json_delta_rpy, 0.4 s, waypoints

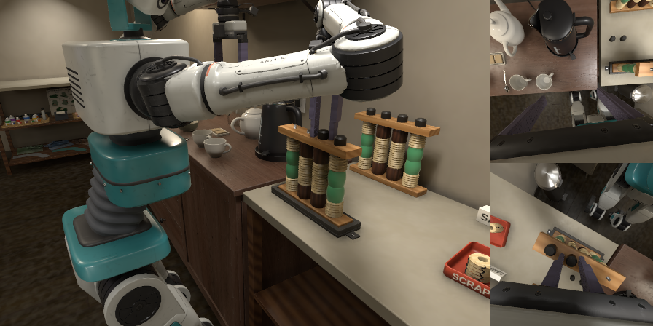R 412 -255 221, 0 0 -100, -27 96 0, 37. L 400 141 314, 0 0 -100, 0 -100 0, 128. Base. Camera -153 -771 443, 51 78 -37, 83 -56 -2

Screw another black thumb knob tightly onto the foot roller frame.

{"right": {"position": {"x": 0.0, "y": 0.0, "z": 0.1}, "rotation": {"roll": 0.5, "pitch": 0.1, "yaw": 2.1}, "grip": 0.00}, "left": {"position": {"x": -0.2, "y": 0.0, "z": 0.1}}, "base": {"forward": -0.2, "left": 0.0, "turn_left": 0.0}}
